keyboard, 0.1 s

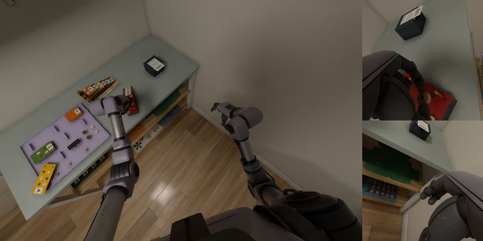R 214 638 272, 0 100 0, -43 0 90, 88, tips 15 -4 125, 25 98 125, 5 99 125, -11 40 66, -27 37 59. L -334 693 357, 0 100 0, -19 0 -98, 7, tips 15 -30 108, 22 -60 110, 5 -45 64, -12 -42 58, -27 -39 53. Base. Head -17 69. Camera 784, 0 93 36, 100 0 0

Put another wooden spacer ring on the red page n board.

L> d4 r1 w3 x7
